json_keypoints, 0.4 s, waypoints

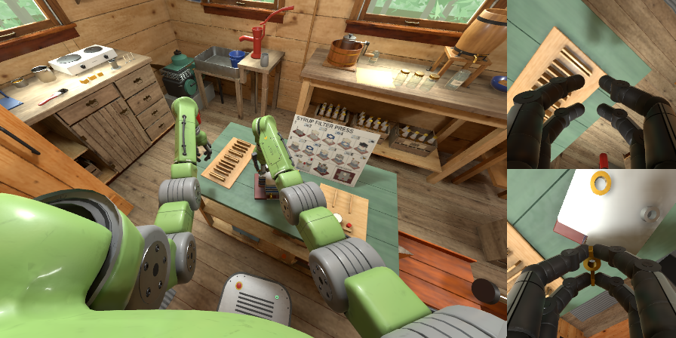R 595 99 169, 0 0 -100, -74 -67 0, 0, tips 19 -7 146, 18 8 146, -18 9 146, -18 -6 146. L 563 382 220, 0 0 -100, -46 89 0, 14, tips 18 15 146, 18 -15 146, -18 -15 147, -18 15 147. Base. Camera 107 20 836, 58 14 -80, 24 -97 0
{"right": {"points": [595.5, 99.3, 288.8, 602.7, 105.6, 168.8, 588.0, 92.1, 168.8], "thumb": [18.7, -7.4, 145.8], "index": [18.4, 7.6, 145.8], "middle": [-18.4, 9.1, 145.7], "ring": [-18.4, -6.4, 146.0]}, "left": {"points": [563.3, 381.9, 339.7, 555.6, 397.0, 219.7, 571.2, 366.5, 219.7], "thumb": [18.5, 15.0, 146.3], "index": [18.4, -15.3, 146.5], "middle": [-18.4, -15.4, 146.7], "ring": [-18.4, 14.6, 146.7]}, "base": [0.0, 0.0, 0.000]}

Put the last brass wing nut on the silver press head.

{"right": {"points": [596.8, 99.9, 283.8, 603.6, 107.1, 163.8, 589.0, 93.5, 163.8], "thumb": [18.7, 3.8, 140.7], "index": [17.4, -9.4, 136.8], "middle": [-19.4, -3.8, 139.8], "ring": [-19.4, 5.8, 140.6]}, "left": {"points": [563.4, 381.9, 339.6, 555.7, 397.1, 219.6, 571.3, 366.6, 219.6], "thumb": [18.5, 14.4, 146.3], "index": [18.4, -16.0, 147.0], "middle": [-18.4, -15.1, 146.6], "ring": [-18.4, 14.5, 146.0]}, "base": [0.0, 0.1, 0.000]}
